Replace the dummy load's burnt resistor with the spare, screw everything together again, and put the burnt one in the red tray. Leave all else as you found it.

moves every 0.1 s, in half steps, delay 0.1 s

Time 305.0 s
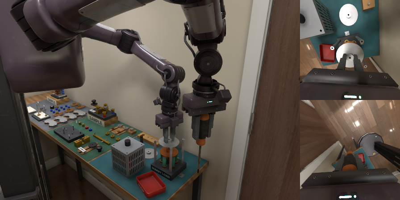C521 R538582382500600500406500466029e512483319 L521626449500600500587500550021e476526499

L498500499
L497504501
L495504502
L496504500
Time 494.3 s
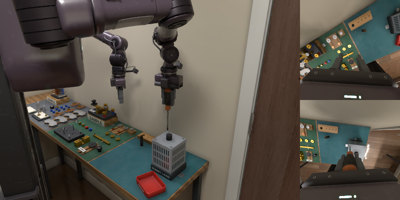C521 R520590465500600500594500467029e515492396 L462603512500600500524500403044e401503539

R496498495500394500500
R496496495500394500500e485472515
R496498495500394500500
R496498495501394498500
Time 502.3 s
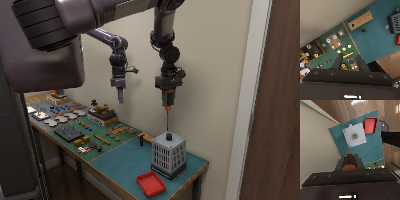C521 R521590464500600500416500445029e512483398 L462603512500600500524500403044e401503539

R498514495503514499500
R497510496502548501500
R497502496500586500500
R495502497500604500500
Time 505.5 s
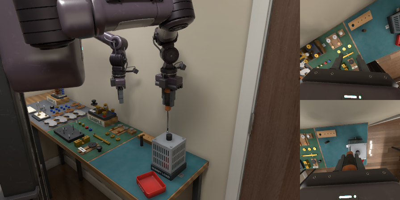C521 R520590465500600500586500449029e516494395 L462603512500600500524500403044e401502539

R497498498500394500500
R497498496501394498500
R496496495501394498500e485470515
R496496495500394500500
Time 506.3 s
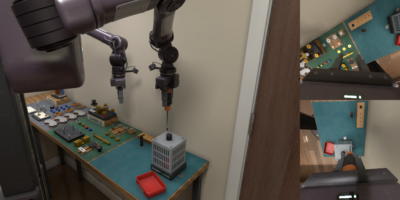C521 R519590465500600500545499589029e512483398 L462603512500600500524500403044e401503539

R499498493500394500500e498502503
R498498495500394500500e499502502
R498498495500394500500e502508501
R498498495501394498500e501506503
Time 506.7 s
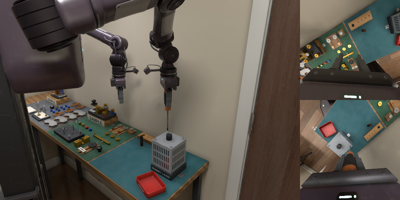C521 R520590464500600500466500594029e512484398 L462603512500600500524500403044e401503539

R500498496501394498500e498502503
R500498496500394500500e496502507
R500498496500394500500e496500507
R500498496500394500500e497502505
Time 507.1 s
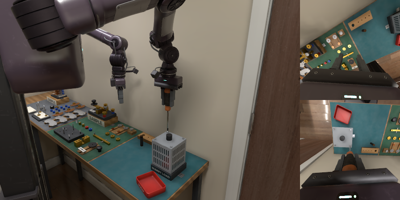C521 R520590464500600500408500540029e512483397 L462603512500600500524500403044e401503539

R499498497500394500500e498504503
R501498498500394500500e500508504
R501498498500402500500e500508504
R499498497500440500500
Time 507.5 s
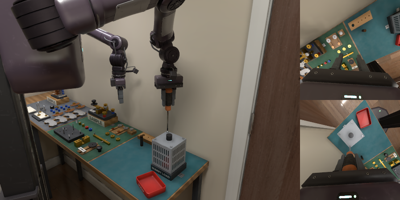C521 R521590464500600500408500461029e512484398 L462603512500600500524500403044e401503539

R497498496500480500500
hold
hold
R499506497501502498500
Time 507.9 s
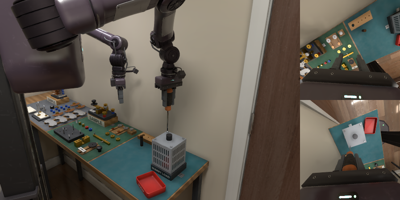C521 R521590464500600500416500446029e512483398 L462603512500600500524500403044e401503539

R499514497501512498500
R497510496502550501500
R497502496502586501500
R497502496502602501500
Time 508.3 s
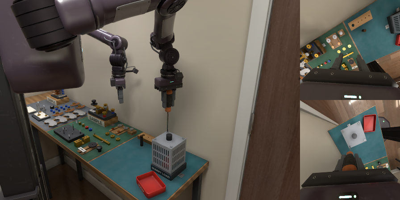C521 R521592464500600500405500469029e514488397 L462603512500600500524500403044e401503539

R497502496500606500500
R497502498500606500500
R497502498502608501500
R497502498502608501500e504524497
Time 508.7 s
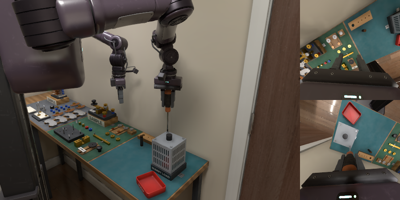C521 R520592464500600500412500547029e516495395 L462603512500600500524500403044e401503539

R497502498502606501500
R497502498500606500500e501508503
R498502499500606500500e495502509
R498502499500606500500e496502507
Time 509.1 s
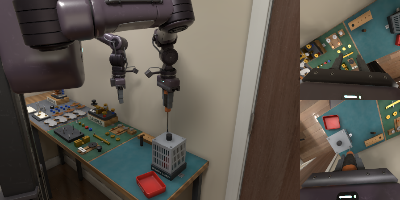C521 R520592464500600500474500597029e516496395 L462603512500600500524500403044e401503539

R498502499501606498500e497500505
R498502499500606500500e496504507
R501502498500606500500e496506507
R499502497500606500500e496502507
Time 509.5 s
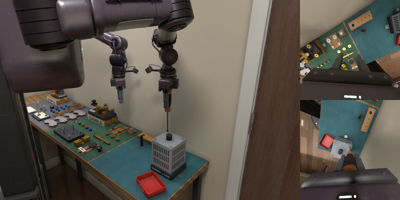C521 R520592465500600500553500585029e516497395 L462603512500600500524500403044e401503539

R499502497501606498500e497508505
R499502497500606500500e496504507
R502502497500606500500e496500507
R502502497500604500500e497506505
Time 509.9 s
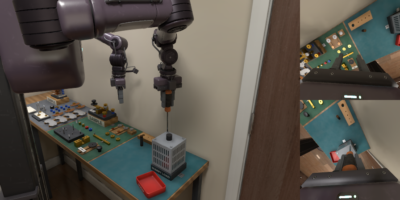C521 R520592465500600500598500520029e516496395 L462603512500600500524500403044e401503539

R502502497500604500500e497506505
R500502496500606500500e497506505
R500502496500606500500e497504505
R500502496500606500500
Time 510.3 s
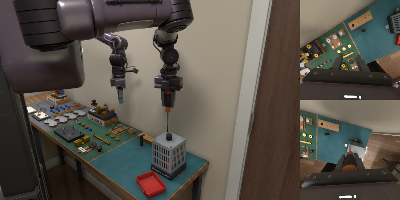C521 R521592465500600500582500443029e516497395 L462603512500600500524500403044e401503539

R500502496500598500500
R498494495500560500500
R498488495502512501500
R497488496502458501500e498478503
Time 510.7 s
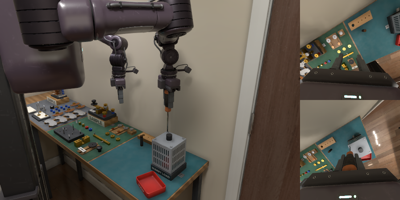C521 R521591465500600500539500408029e517500394 L462603512500600500524500403044e401503539

R497492498501414498500e491468511
R497496498501394498500e490472515
R494498499500392500500
R497496498500392500500
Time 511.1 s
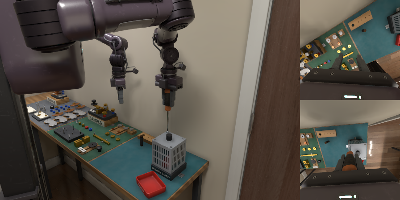C521 R520590465500600501587500450029e515493395 L462603512500600500524500403044e401503539

R496500495498392499500
R497498496501392498500
R497498496501392498500
R497496494500392500500
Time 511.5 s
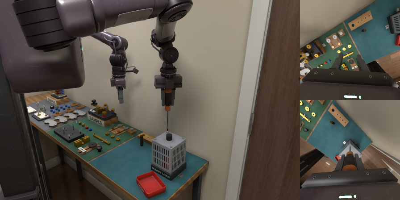C521 R520590465500600500595500531029e513488397 L462603512500600500524500403044e401503539

R497496494500392500500
R496498495500392500500e491486509
R498498495501392498500e496500507
R498498495501394498500e498502503
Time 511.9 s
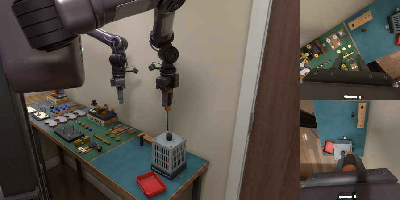C521 R520590465500600500541500591029e512484398 L462603512500600500524500403044e401503539

R498498495500392500500e498502503
R499498493500392500500e497500505
R498498495500400500500e498500503
R497498496500440500500
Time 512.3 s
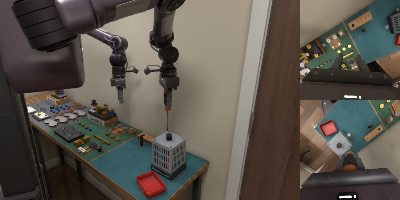C521 R520590464500600500461500592029e512483398 L462603512500600500524500403044e401503539

R497498496500480500500
hold
hold
R499508497500504500500
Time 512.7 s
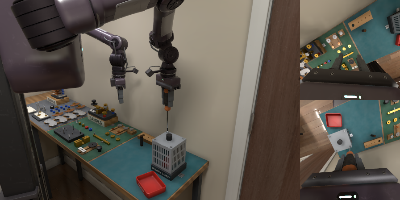C521 R520590464500600500445500584029e512483398 L462603512500600500524500403044e401503539

R499514497500512500500
R499510497501546498500
R498502499501580498500
R498502499502596501500
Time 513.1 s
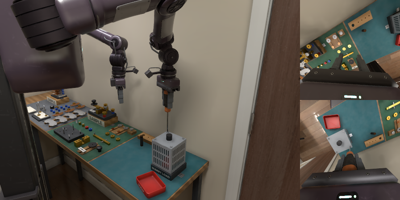C521 R520592464500600500468500595029e513487397 L462603512500600500524500403044e401503539

R501502498502596501500
R501502498502580501500
R499502497500562500500
R499502497501554498500
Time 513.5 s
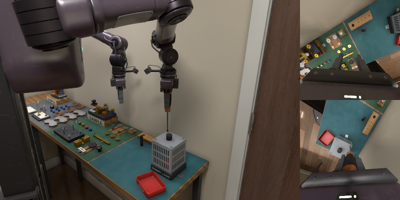C521 R520592465500600500531500595029e515493396 L462603512500600500524500403044e401503539

R499502497501552498500
R499502497500552500500
R501502498500552500500e501512503
R501502498500552500500
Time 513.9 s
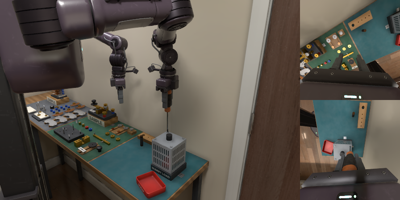C521 R520592465500600500565500576029e516496395 L462603512500600500524500403044e401503539

R499502497500554500500e497508505
R500502496501554498500e498498503
R500502496501554498500
R502502497500554500500e497508505
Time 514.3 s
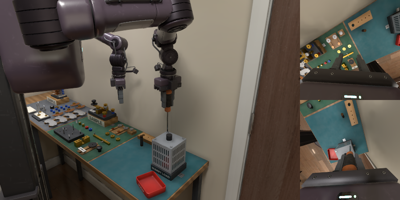C521 R520592465500600500589500546029e516497395 L462603512500600500524500403044e401502539

R502502497500552500500e497502505
R500502496500540500500
R500502496500528500500
R500502496500522500500
